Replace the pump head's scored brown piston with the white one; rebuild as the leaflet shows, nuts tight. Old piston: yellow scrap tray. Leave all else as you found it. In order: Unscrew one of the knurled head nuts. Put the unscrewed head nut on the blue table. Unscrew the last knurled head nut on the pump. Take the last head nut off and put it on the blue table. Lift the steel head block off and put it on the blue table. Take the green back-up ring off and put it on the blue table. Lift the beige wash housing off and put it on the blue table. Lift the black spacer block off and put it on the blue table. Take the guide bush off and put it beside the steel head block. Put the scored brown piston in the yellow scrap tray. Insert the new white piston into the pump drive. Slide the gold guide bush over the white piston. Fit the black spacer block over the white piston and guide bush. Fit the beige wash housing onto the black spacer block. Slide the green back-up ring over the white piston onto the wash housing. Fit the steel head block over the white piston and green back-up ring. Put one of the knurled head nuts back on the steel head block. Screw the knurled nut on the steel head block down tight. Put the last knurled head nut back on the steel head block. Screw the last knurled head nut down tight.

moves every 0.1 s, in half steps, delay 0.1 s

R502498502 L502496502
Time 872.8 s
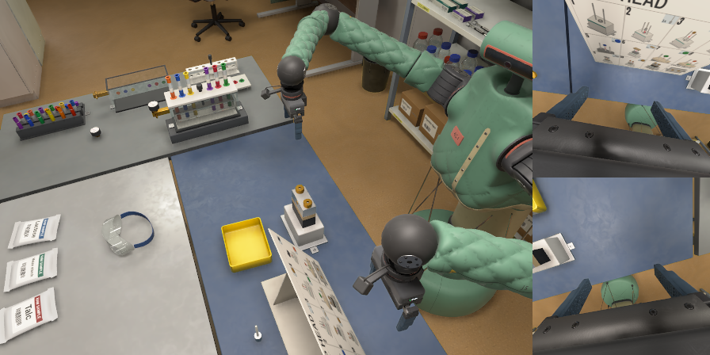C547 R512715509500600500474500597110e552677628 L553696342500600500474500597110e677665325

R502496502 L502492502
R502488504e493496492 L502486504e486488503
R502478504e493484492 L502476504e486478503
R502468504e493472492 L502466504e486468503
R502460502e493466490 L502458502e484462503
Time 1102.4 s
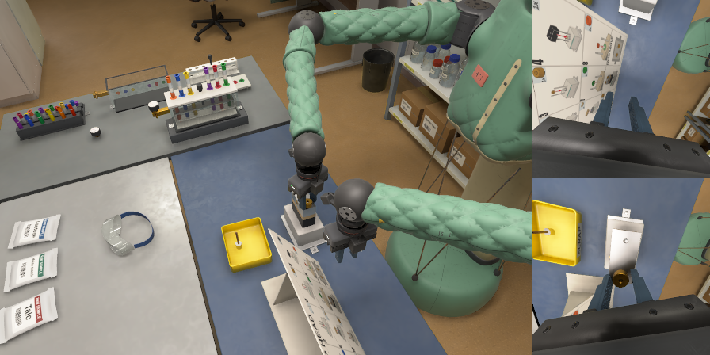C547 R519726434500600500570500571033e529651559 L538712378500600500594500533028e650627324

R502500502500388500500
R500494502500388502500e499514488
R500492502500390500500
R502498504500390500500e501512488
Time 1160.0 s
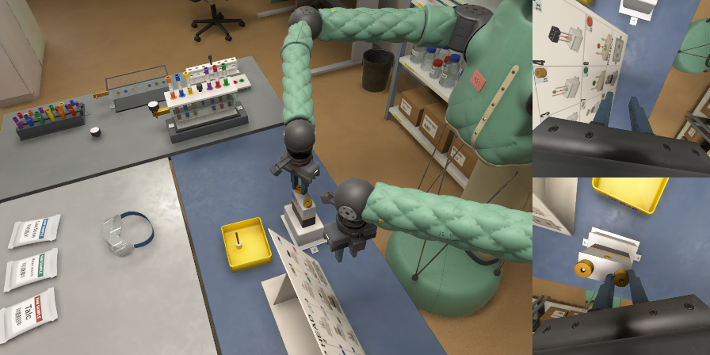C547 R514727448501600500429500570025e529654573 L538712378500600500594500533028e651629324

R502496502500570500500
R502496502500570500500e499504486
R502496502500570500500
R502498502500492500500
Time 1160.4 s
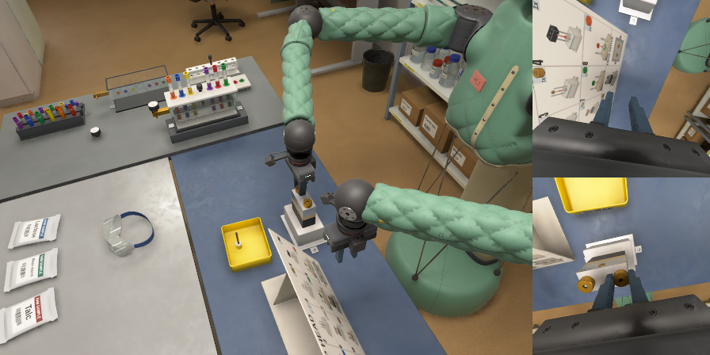C547 R514727448501600500471500596025e529653573 L538712378500600500594500533028e651630324

hold
hold
hold
hold
R502496502500516500500
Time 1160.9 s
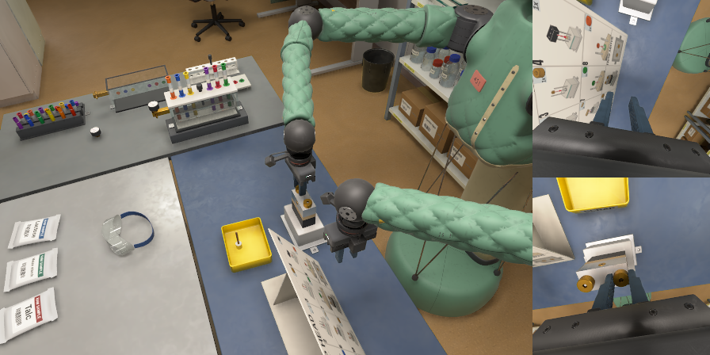C547 R514727448501600500463500593025e529654573 L538712378500600500594500533028e651630324

R502496504500534500500
R502496504498546500500e499502490
R502496504498548500500
R502496502498550500500
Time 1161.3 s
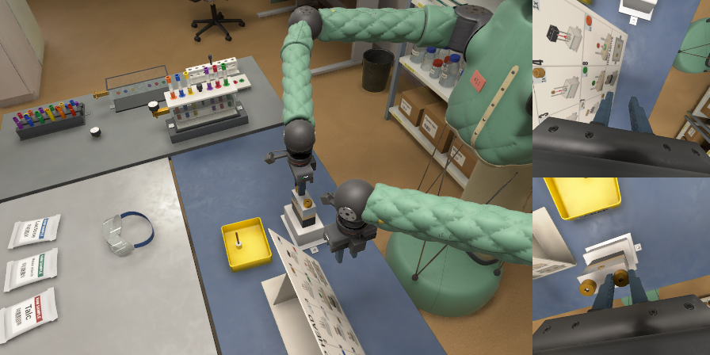C547 R514727448500600500480500598025e529653573 L538712378500600500594500533028e651630324

R502496502498548500500
R502496502498534500500
hold
hold
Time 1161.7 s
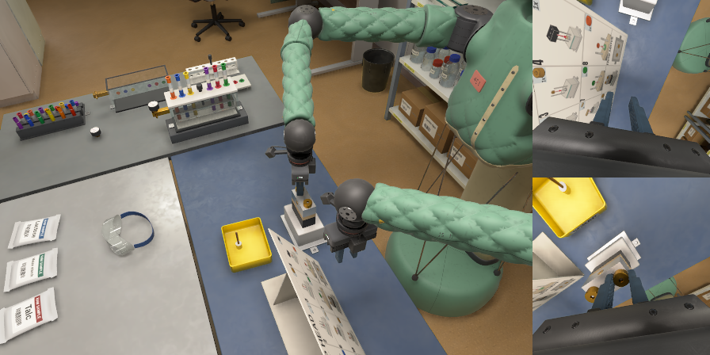C547 R514727448500600500506500600025e529653573 L538712378500600500594500533028e651630324

hold
R500496504500506500514
hold
hold
hold
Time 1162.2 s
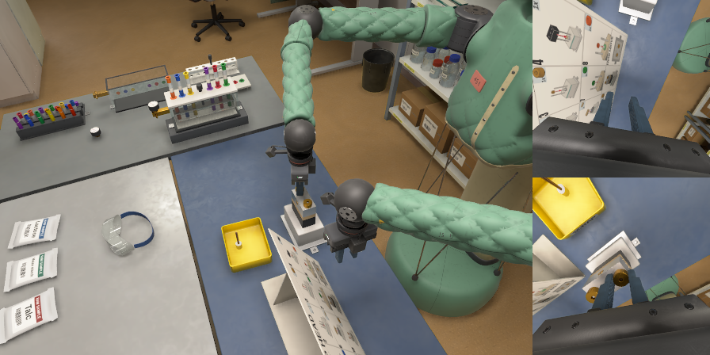C547 R514727448500600500507500600025e529653573 L538712378500600500594500533028e651630324

R502498502
hold
R502484502
R502460502e501486490
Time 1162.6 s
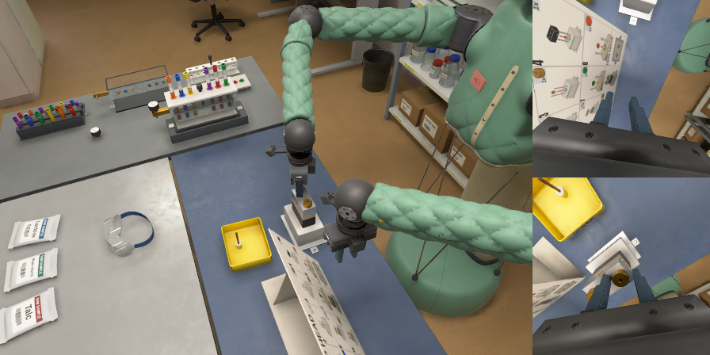C547 R514727448500600500510500600039e529653573 L538712378500600500594500533028e651630324

R502438520e503474508
R500426552e507470540
R497436587e509478569
R496460609e513492589
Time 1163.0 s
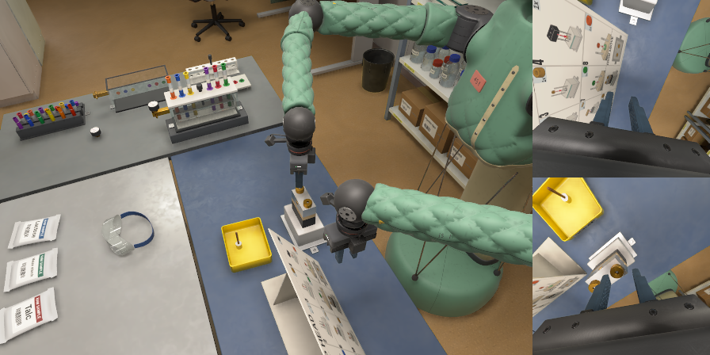C547 R514717452500600500510500600039e530647578 L538712378500600500594500533028e651629324

R495478615e517500595
R497494617e521510595
R498498600e520512581
R498494576e515508559
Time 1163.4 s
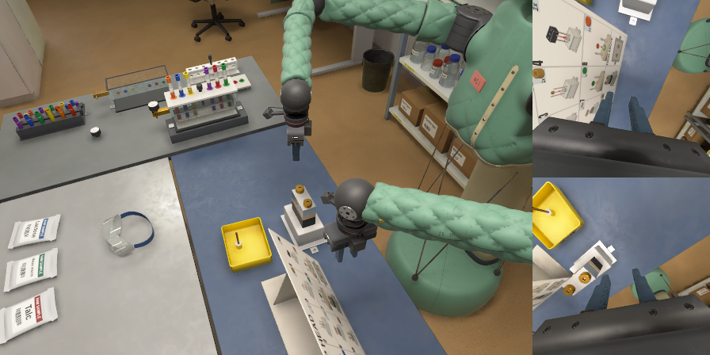C547 R513712474500600499510501600039e534645599 L538712379500600500594500533028e651630324

R500496548e508508531
R502500522
R500500506
hold
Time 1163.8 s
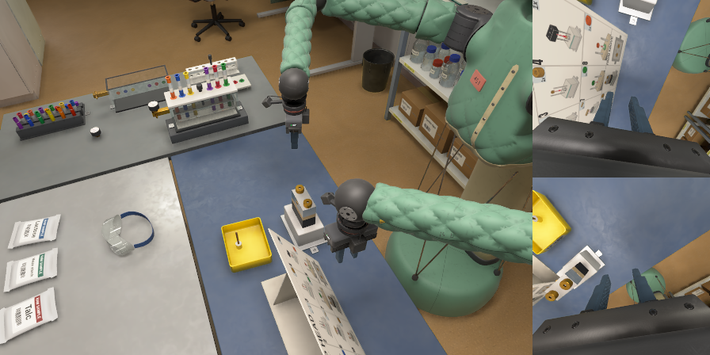C547 R512712485500600500510500600039e537645609 L539712378500600500594500533028e651630324

hold
hold
hold
hold
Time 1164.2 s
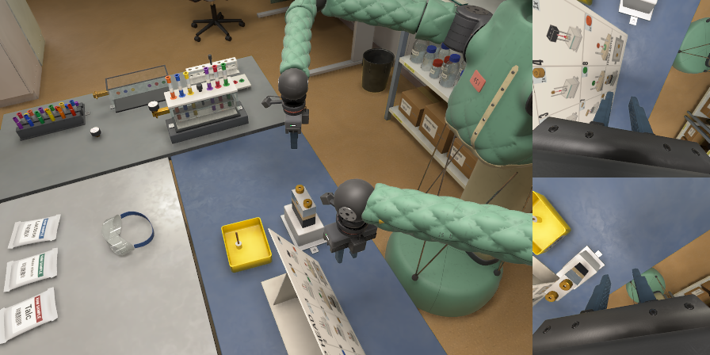C547 R512712485500600500510500600039e537645609 L538712378500600500594500533028e651630324

hold
hold
hold
hold
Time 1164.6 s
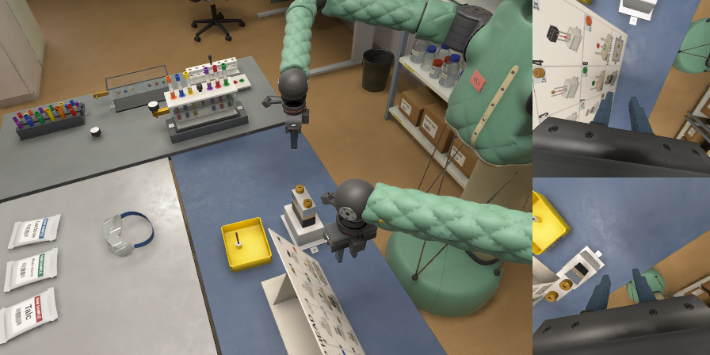C547 R512712485500600500510500600039e537645609 L538712378500600500594500533028e651630324

hold
hold
hold
hold
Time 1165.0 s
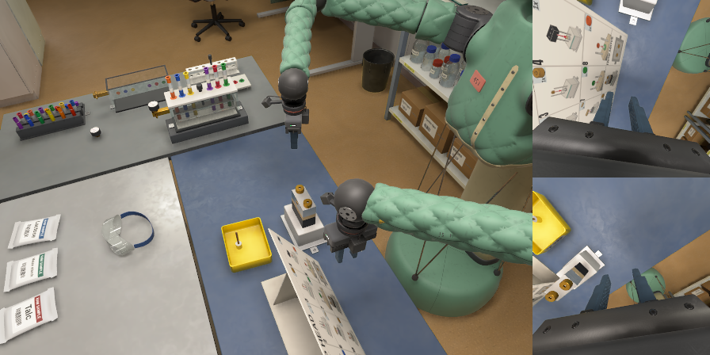C547 R512712485500600500510500600039e537645609 L538712378500600500594500533028e651630324

done
